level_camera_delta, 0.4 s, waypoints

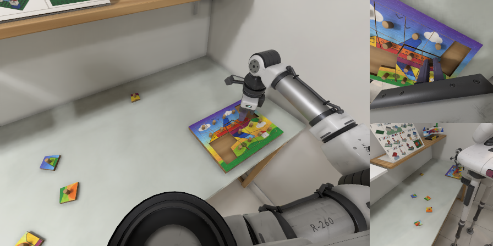R 222 471 418, 0 100 0, 35 0 94, 11. Base. Camera 506, 0 77 63, 100 0 0

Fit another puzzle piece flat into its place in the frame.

R499504499500500500512
